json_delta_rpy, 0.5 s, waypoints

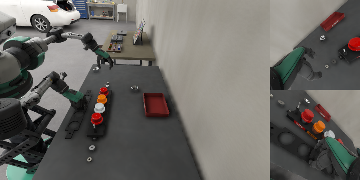R 404 -1 26, 0 -5 -100, 100 0 0, 28, tips 14 17 124, 14 76 125, 6 44 63, -10 42 57, -22 41 51. L 513 299 143, 0 1 -100, -100 1 0, 58, tips 15 -10 124, 23 -83 125, 6 -83 126, -10 -41 66, -21 -39 60. Base. Camera 690 -605 596, 5 81 -58, 100 -2 5

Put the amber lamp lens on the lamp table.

{"right": {"position": {"x": 0.0, "y": 0.0, "z": 16.0}, "grip": 0.31, "thumb": {"thumb_x": 0.1, "thumb_y": -2.0, "thumb_z": 0.0}, "index": {"index_x": 0.0, "index_y": 1.9, "index_z": 0.0}, "middle": {"middle_x": 0.0, "middle_y": -0.7, "middle_z": 9.9}, "ring": {"ring_x": 0.0, "ring_y": -2.0, "ring_z": 8.0}, "little": {"little_x": 0.6, "little_y": -2.1, "little_z": 7.1}}, "left": {"position": {"x": -0.3, "y": 0.7, "z": -0.1}, "thumb": {"thumb_x": 0.1, "thumb_y": 0.3, "thumb_z": 0.0}, "index": {"index_x": 0.0, "index_y": -0.6, "index_z": 0.0}, "middle": {"middle_x": 0.0, "middle_y": 0.4, "middle_z": 0.0}, "ring": {"ring_x": 0.0, "ring_y": -0.1, "ring_z": 0.1}, "little": {"little_x": 0.3, "little_y": 0.0, "little_z": 0.1}}, "base": {"forward": 0.1, "left": 0.7, "turn_left": 0.0}}
